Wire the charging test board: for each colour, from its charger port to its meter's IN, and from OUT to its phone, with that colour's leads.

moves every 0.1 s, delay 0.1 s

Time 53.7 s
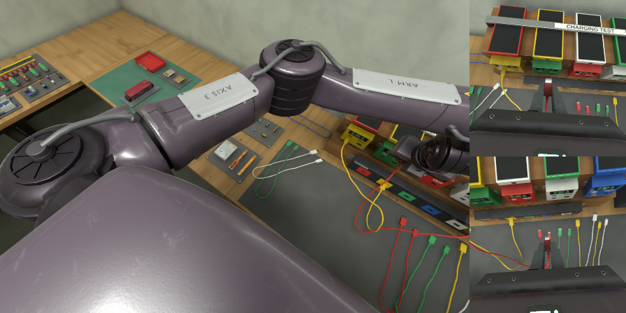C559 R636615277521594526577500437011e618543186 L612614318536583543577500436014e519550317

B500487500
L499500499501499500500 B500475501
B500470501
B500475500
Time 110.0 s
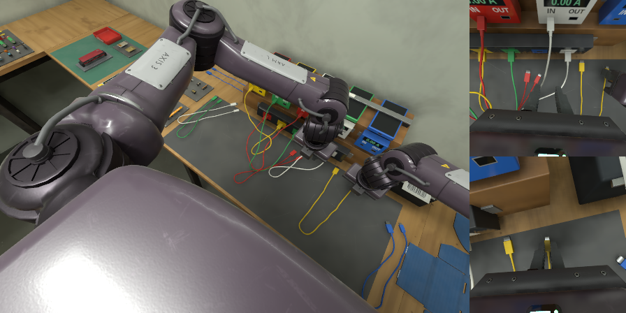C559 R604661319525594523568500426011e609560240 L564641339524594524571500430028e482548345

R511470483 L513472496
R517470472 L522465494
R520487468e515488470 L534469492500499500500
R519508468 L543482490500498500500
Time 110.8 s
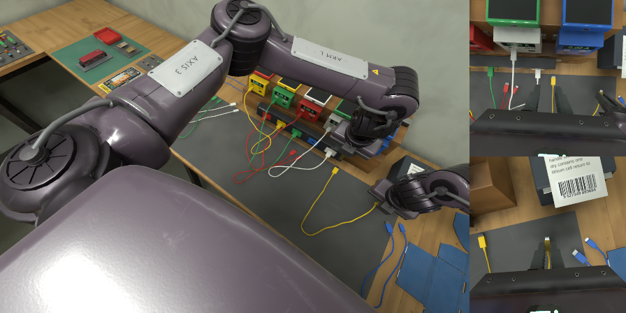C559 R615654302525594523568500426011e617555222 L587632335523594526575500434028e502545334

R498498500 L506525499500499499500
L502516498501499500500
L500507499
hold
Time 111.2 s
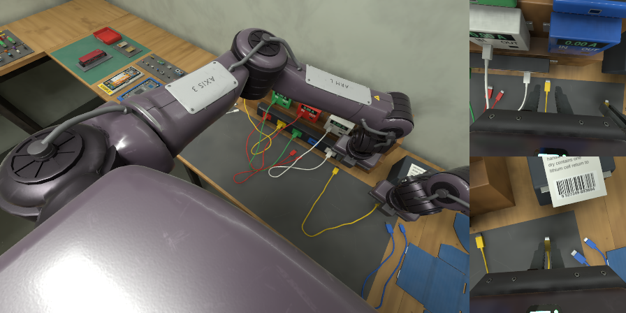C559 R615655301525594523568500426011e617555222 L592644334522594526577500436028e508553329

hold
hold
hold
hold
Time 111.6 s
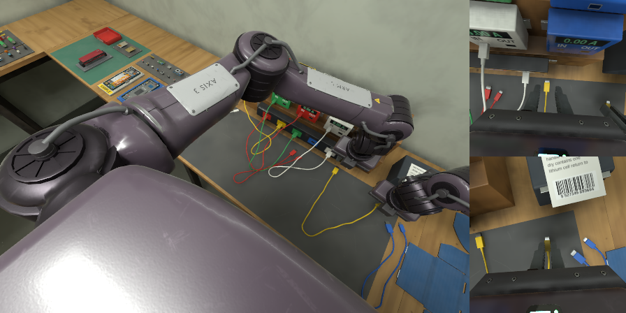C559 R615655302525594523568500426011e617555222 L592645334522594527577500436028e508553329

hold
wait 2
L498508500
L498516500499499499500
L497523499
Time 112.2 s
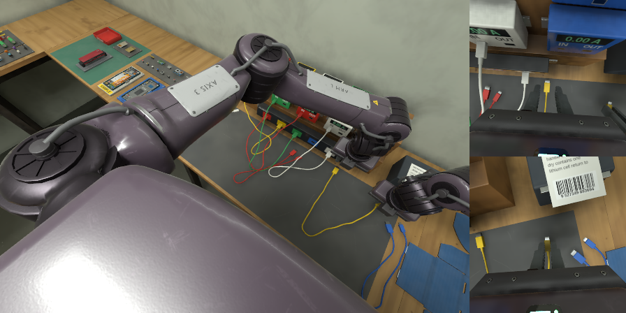C559 R615655302525594523568500426011e617555222 L592647334522594526577500436028e508554329

L497525499e504513494
L498524499e508512491
L499519499
L498514499500500500500
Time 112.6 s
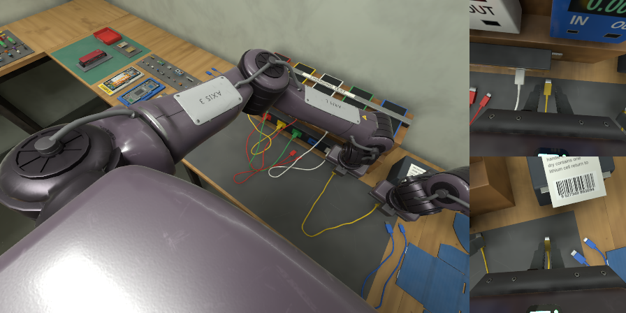C559 R615655302525594523568500426011e617555222 L592658334522594526577499436028e510559327

L498509500
L498504500
L498501500
hold
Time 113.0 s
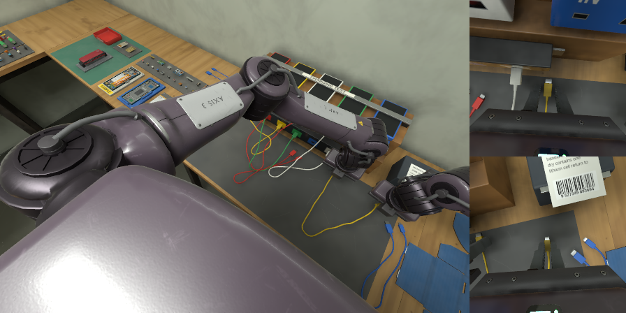C559 R615655302525594523568500426011e617555222 L592661334522594526577500436028e510562326

L498501500500500500472
hold
hold
hold
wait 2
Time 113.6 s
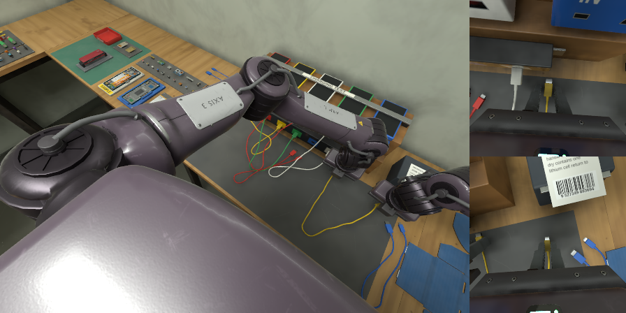C559 R615655302525594523568500426011e617555222 L592661334522594526577500437018e510562326

hold
hold
R499489500 L499490499
R498477500 L498478499
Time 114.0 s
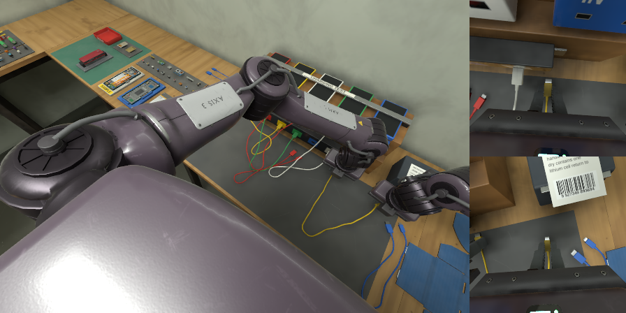C559 R615655302525594523568500426011e617555222 L591661334522594526577500436014e510562326

R494461501500498500500 L492462502
R488450502499495500500e501477497 L485451503e486471517
R481444504499492500500e500475501 L477446506
R476447505500491500500e498475503 L471447508
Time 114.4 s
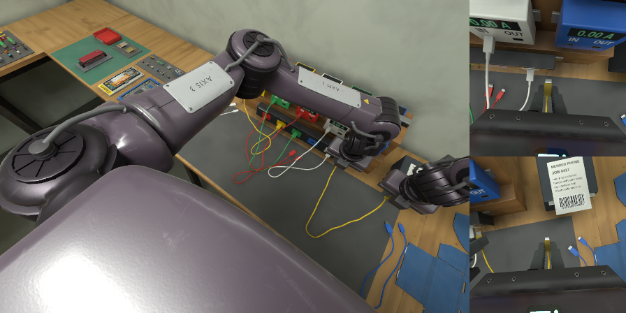C559 R612637303524594525572500430011e618548220 L587644335523594526577499436014e505554332

R475454506500493500500e497478505 L465451511
R478462505 L459457512
R483473505 L454464514
R488485502 L450474515
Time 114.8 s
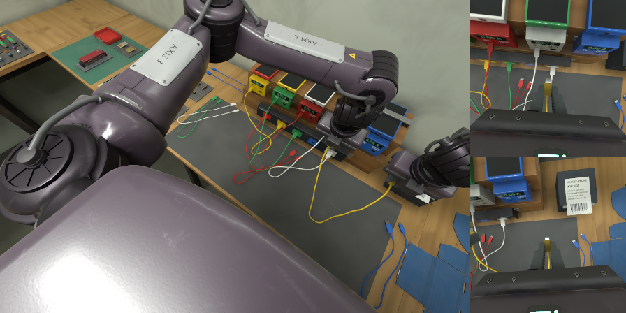C559 R603618305522594527577500436011e617538221 L572624340523594526577499436014e491541341

R494493501 L453481514
R498497500 L460487511
L472492507e474496504
L483495504e486495501
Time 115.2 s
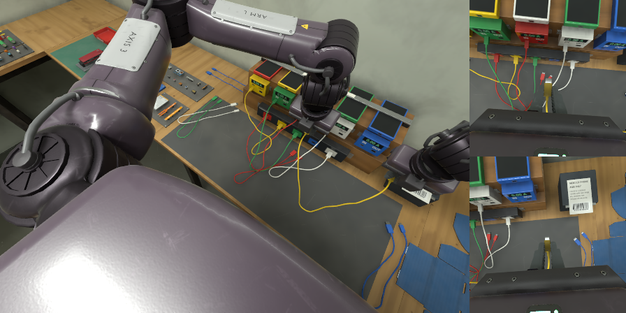C559 R601615305522594526577500436011e617537222 L554616346522594526577499436014e471538347

L492498502e495498500
hold
L500499499
hold
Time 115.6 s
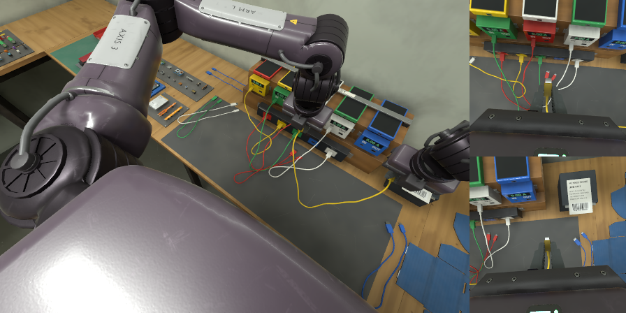C559 R601615306522594526577500436011e617537222 L551615347522594526577500436014e466536347

hold
hold
hold
L500499499
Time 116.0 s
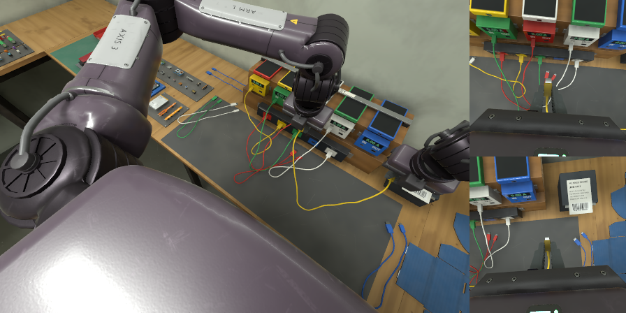C559 R601615306522594526577500436011e617537222 L551615347522594526577500436014e466536347

hold
hold
hold
hold
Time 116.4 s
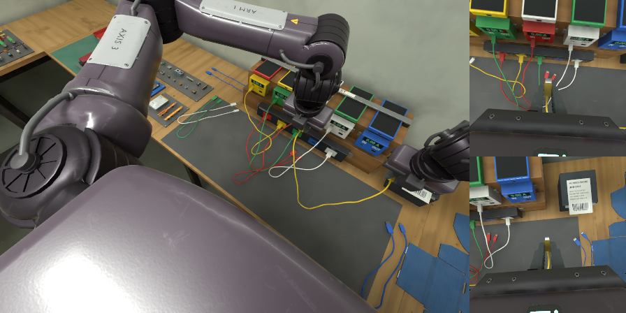C559 R601615306522594526577500436011e617537222 L551615347522594526577500436014e466536347

B500501500
B500506500
L499500499 B500515500
B501526500
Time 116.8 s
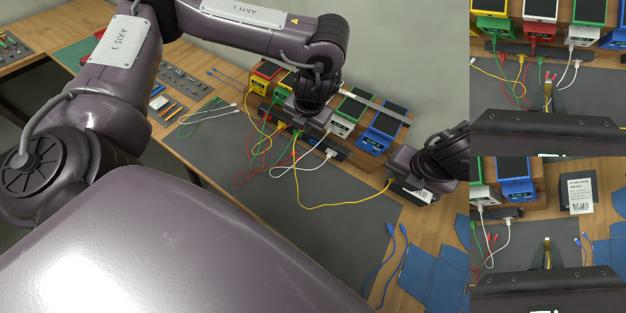C559 R601615306521594527577501436011e616537222 L551615347522594526577500436014e466536347

B501536501
B501545501
B501552501
B501557500
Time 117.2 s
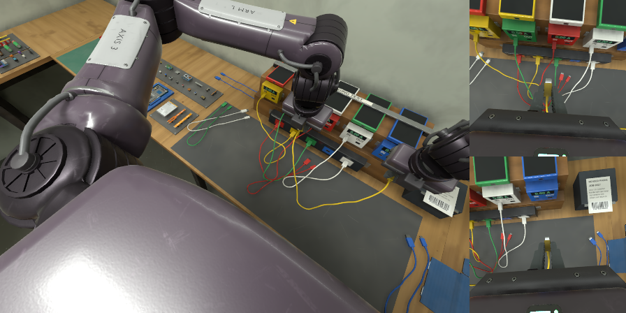C559 R600615306522594526577500436011e618537221 L551615347522594526577500437014e467536346

B501559500
B501559500
B501557501
B501554501
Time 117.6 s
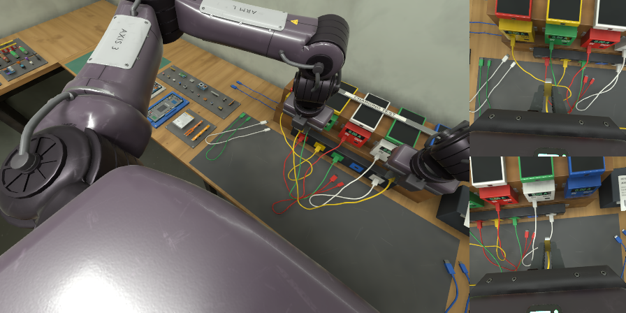C559 R601615305522594526577500436011e619537220 L551615346522594526577500436014e469536345

B501548500
B500540500
B500530500
L502498496 B500520500
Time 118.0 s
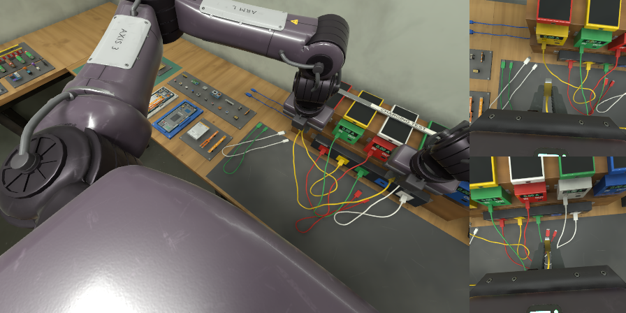C559 R601615305522594526577500436011e619537220 L552615346522594526577499436014e469536345

B500509500
hold
hold
hold
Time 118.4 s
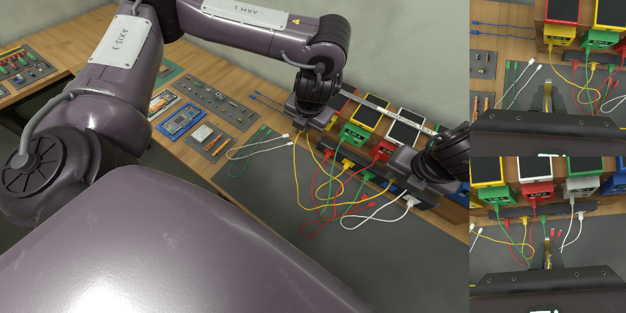C559 R602615305522594526577500436011e617537222 L552615346522594526577500436014e467536347

hold
hold
hold
hold
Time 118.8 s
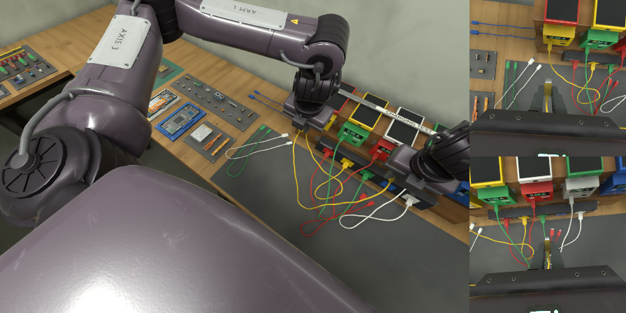C559 R601615306522594526577500436011e617537222 L551615346522594526577500436014e467536347

hold
L507503501
L515508505
L528517511
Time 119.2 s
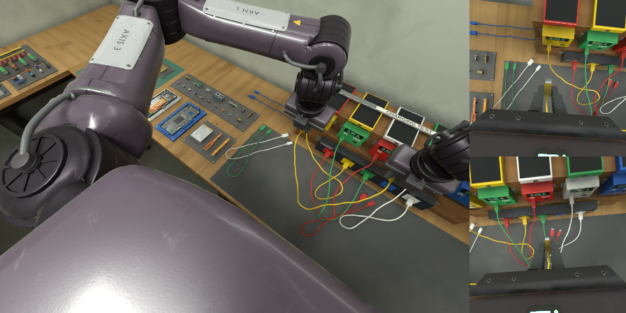C559 R601615306522594526577500436011e617537222 L554616347522594526577500436014e468537347

L537524515501501500500
L535531516
L527533515
L516526510e521512494
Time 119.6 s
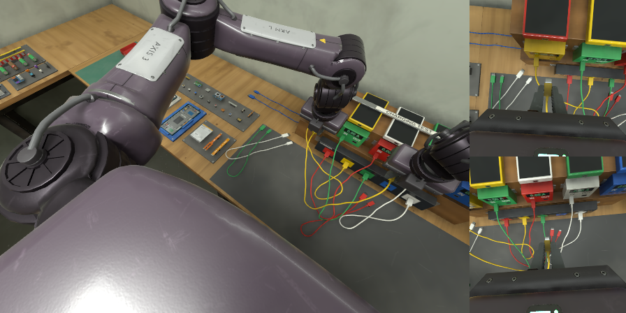C559 R601615306522594526577500436011e616537222 L568628354521594526577500436014e480542345

L507517506
L502508503
hold
hold
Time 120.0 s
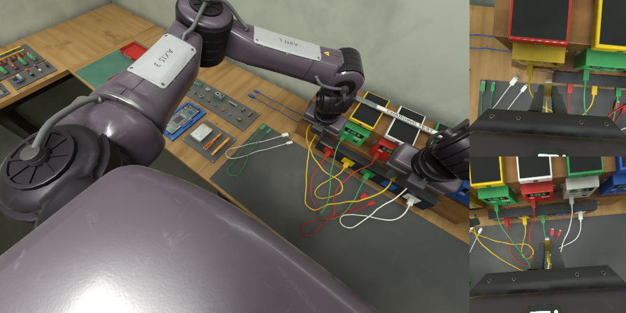C559 R601614305522594526577500436011e617536222 L571634356522594527577500436014e486545343

hold
L501499503
L504499506500499500500
L506499507
L506499506
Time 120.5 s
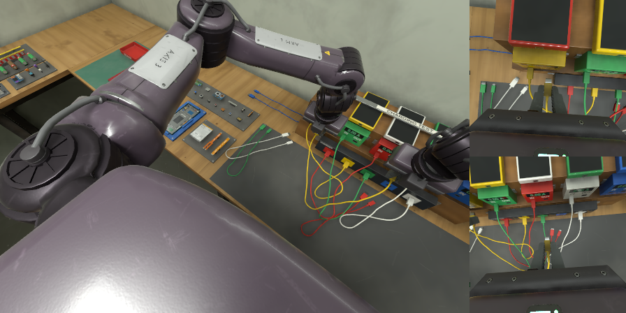C559 R601614305522594526577500436011e617536222 L572634358522594527577500436014e487545343

L504499505
L502499504
L502499503500500500500
L502499503
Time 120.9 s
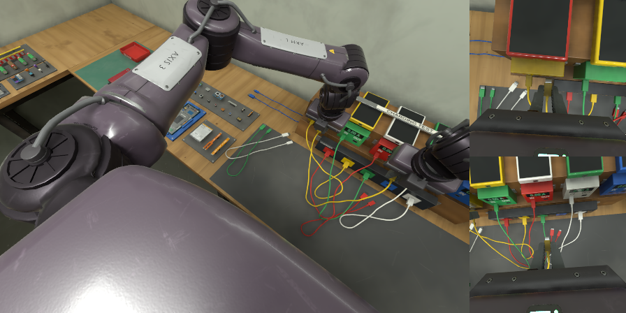C559 R601614305522594526577500436011e616536222 L575634361522594527577500436014e489546342

L502499504
L503499505
L504499505
L505499507
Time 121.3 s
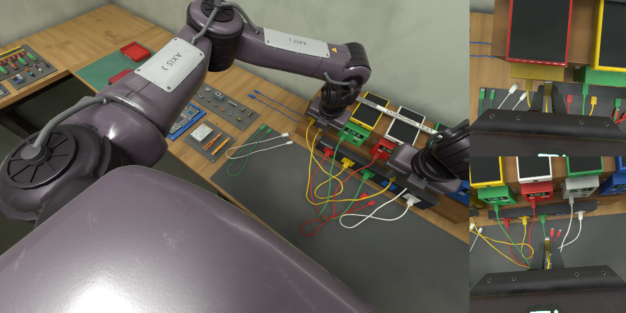C559 R601614306522594526577500436011e617536222 L576634362521594526577500436014e490546342

L506499508
L506499509
L506499508
hold
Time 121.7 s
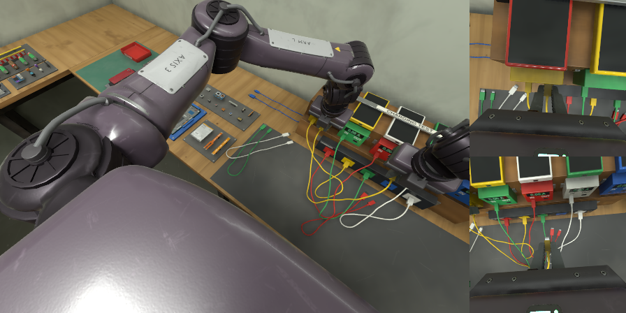C559 R601614306522594526577500436011e617536223 L577634364521595525577500436014e493547341

hold
hold
L501499503501499498511
L499499500
